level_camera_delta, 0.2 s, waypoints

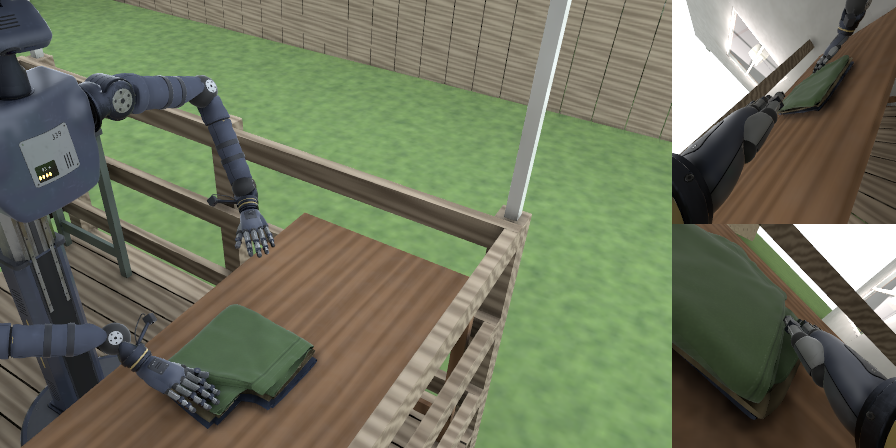R -346 1220 955, 23 97 -9, 91 -25 -33, 29, tips 55 104 74, 27 143 97, 4 153 102, -17 145 98, -40 122 85. L -227 1146 1408, 13 88 -47, -24 48 84, 30, tips 56 -103 74, 27 -144 97, 5 -153 102, -17 -145 98, -40 -123 85. Base. Camera 1224, 1 59 81, 100 -2 0

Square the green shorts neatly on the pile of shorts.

R499502500500500500499t500500500i500500500m500499500r500499500l500500500 L500500500500500500499t501500500i500501501r500500500l500500500 B500500500
